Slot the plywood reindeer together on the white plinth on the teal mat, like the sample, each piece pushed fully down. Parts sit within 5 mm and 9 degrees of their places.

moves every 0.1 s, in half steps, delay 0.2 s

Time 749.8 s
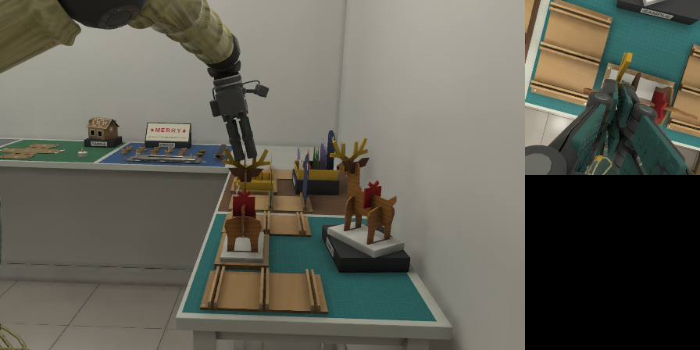C515 R490555506525597500499500400003e453480389

R500500500
hold
hold
hold
hold
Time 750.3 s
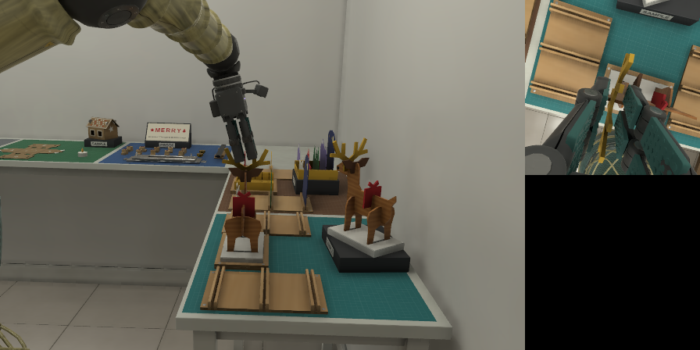C515 R490555506526597500499500400018e453480389

hold
hold
hold
hold
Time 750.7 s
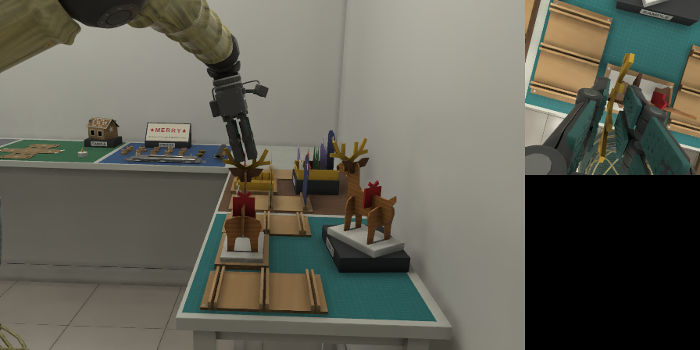C515 R490555506526597500499500400018e453480389

hold
hold
hold
hold
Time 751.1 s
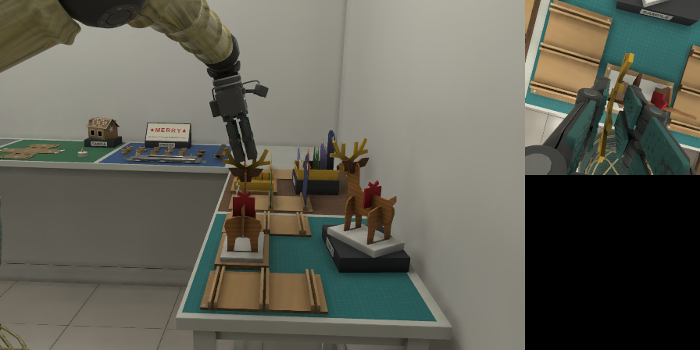C515 R490555506526597500499500400018e453480389

R500480500500500500520
R500456500
R498430498
R494414499
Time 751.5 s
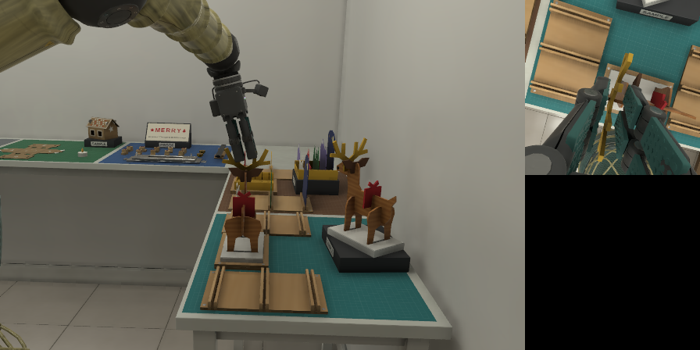C515 R490553506526597500499500400018e453479389

R492404500
R484408499
R484430499e485476497
R485454499
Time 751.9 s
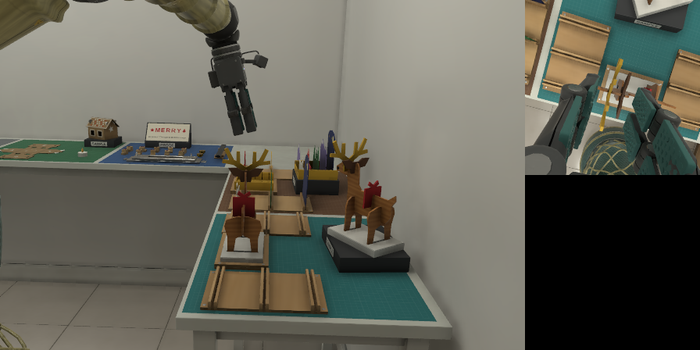C515 R489536506526597500499500400038e449472388

R494480499
R498494500
hold
hold
